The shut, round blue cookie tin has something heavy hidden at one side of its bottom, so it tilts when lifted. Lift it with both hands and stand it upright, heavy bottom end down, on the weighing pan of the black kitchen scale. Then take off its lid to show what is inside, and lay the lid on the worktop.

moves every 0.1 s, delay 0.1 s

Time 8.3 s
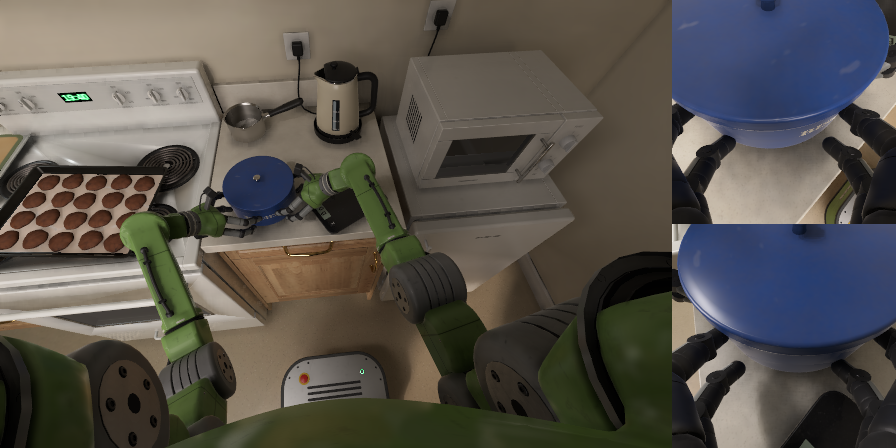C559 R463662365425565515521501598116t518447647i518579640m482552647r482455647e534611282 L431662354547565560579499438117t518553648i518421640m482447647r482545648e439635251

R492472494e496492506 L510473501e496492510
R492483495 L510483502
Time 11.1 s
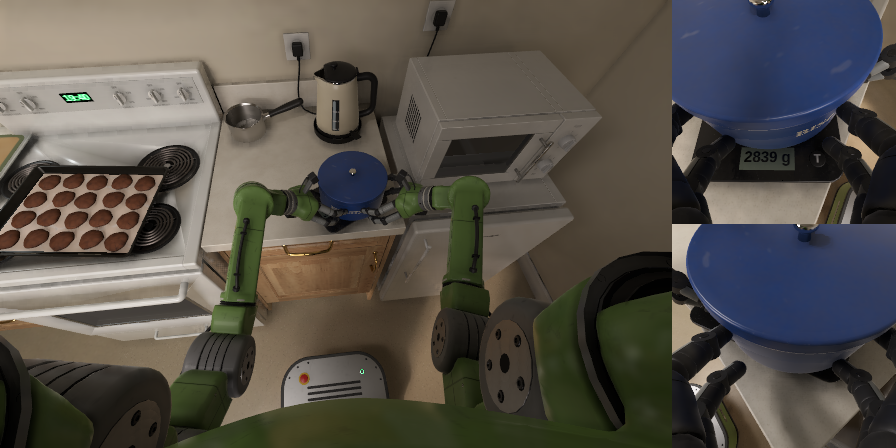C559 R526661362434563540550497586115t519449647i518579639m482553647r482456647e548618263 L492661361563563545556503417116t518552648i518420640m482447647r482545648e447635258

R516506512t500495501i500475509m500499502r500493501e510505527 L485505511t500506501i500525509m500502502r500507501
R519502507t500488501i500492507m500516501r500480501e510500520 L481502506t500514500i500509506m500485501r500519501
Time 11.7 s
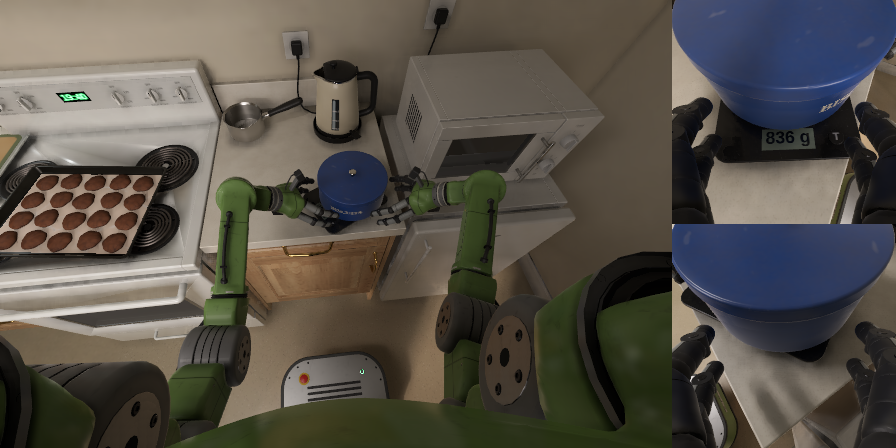C559 R534661363432564535546500589126t519430648i518573647m482572647r482428647e551618267 L484661361566564540552500414126t518571647i518427647m482428647r482572647e445633259

R500499499t500497499 L499499500
Lt500500499
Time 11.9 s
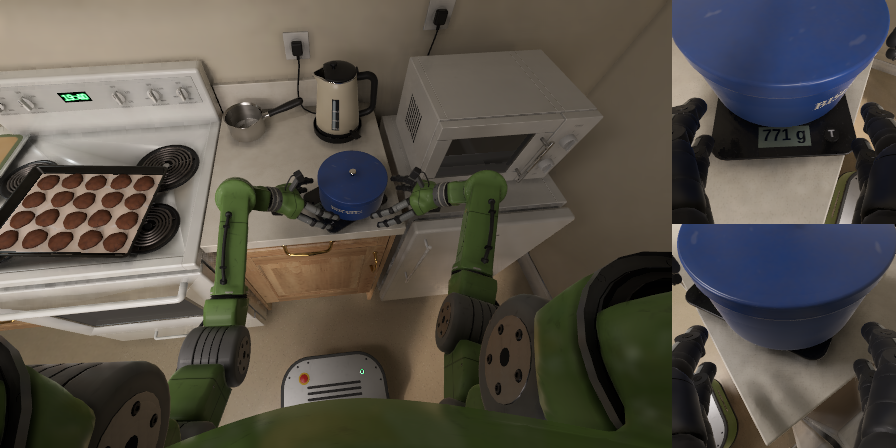C559 R534661363432564535546500589126t519426647i518574647m482574647r482426647e551618269 L484661361566564540551500414126t518575647i518426647m482426647r482574647e445633261

L500500500t500499500
hold
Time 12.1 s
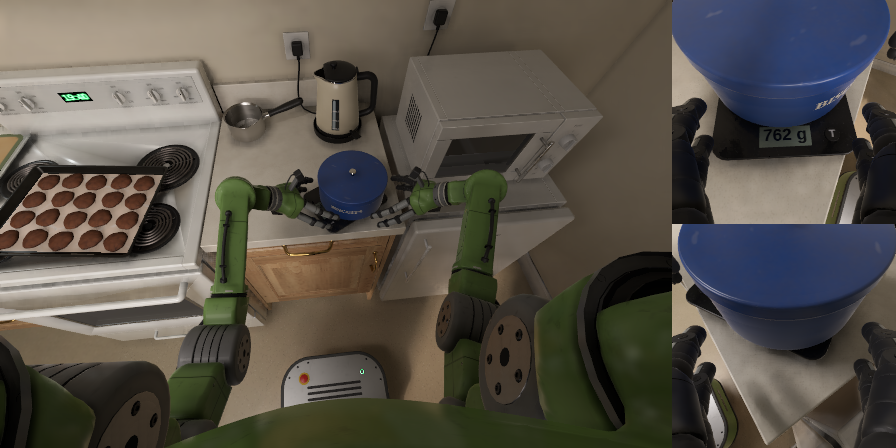C559 R534661363432564535546500589126t519426647i518574647m482574647r482426647e551618268 L484661362566564539551500414126t518574647i518426647m482426647r482574647e445633261

hold
hold
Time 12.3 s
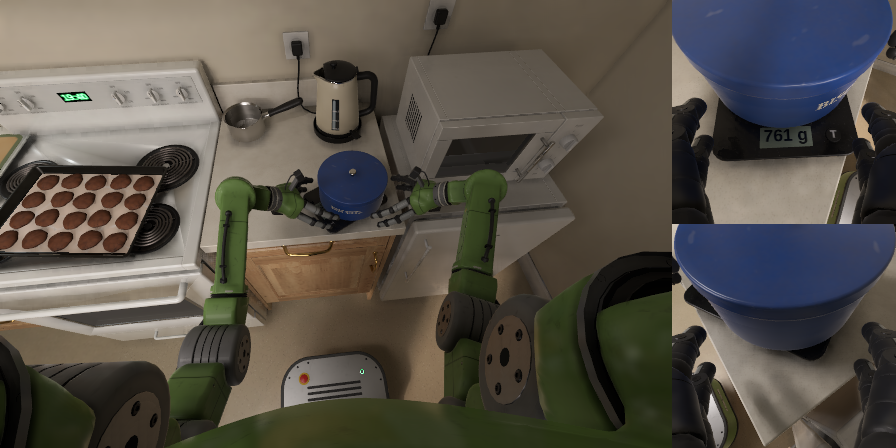C559 R534661363432564535546500589126t519426647i518574647m482574647r482426647e551618268 L484661361566564539551500414126t518574647i518426647m482426647r482574647e445633260

hold
hold
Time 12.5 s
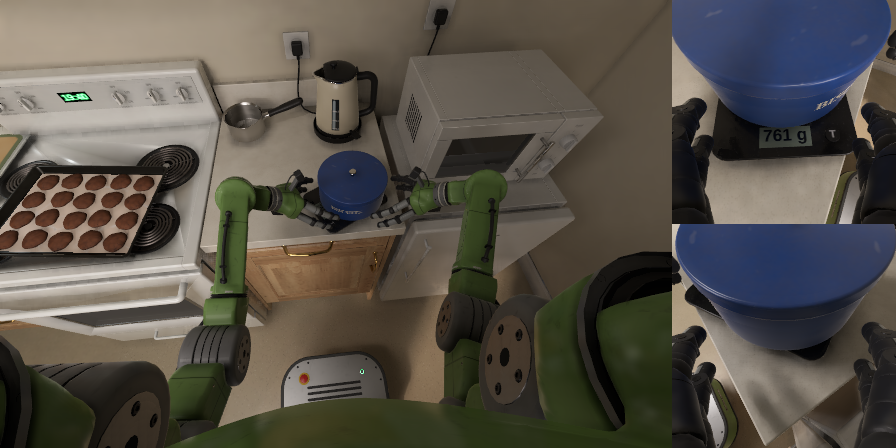C559 R534661363432564535546500589126t519426647i518574647m482574647r482426647e551618268 L484661361566564539551500414126t518574647i518426647m482426647r482574647e445633260

hold
hold
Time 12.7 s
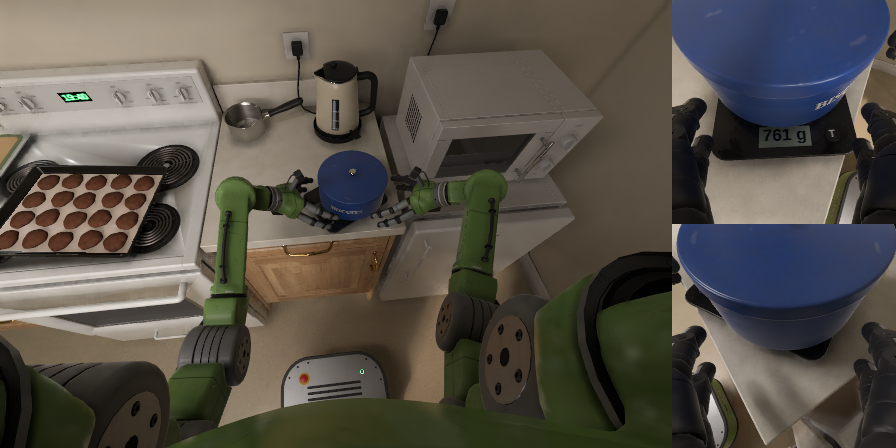C559 R534661363432564535546500589126t519426647i518574647m482574647r482426647e551618268 L484661361566564539551500414126t518574647i518426647m482426647r482574647e445633260

hold
hold
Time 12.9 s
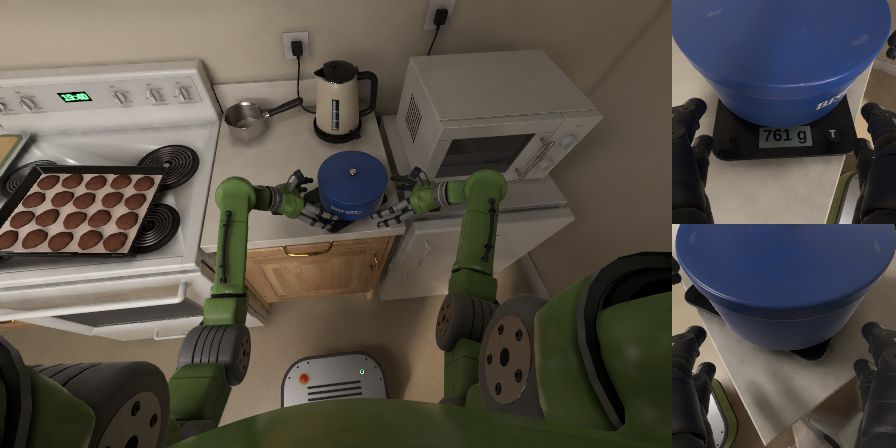C559 R534661363432564535546500589126t519426647i518574647m482574647r482426647e551618268 L484661361566564539551500414126t518574647i518426647m482426647r482574647e445633260

hold
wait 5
R502493494 L498487498t500497500i500504500m500504500r500497500
